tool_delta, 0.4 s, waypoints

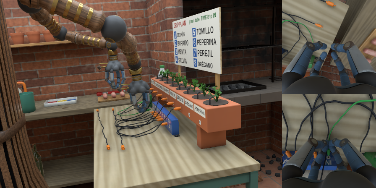R -31 390 1451, 5 100 1, 53 -4 85, 2, tips 0 -11 177, 10 0 176, 1 11 177, -12 -2 177. L -196 282 1727, 0 100 0, -97 0 25, 26, tips 0 22 179, 23 0 179, 0 -23 179, -23 0 179. Base. Camera 434, -2 20 98, 100 9 0

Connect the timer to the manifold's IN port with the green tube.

R490510503500500501498t500509495i487500492m499485491r515502491 L500500500500500500501t500500500i500500500m500500500r499499500 B500500500
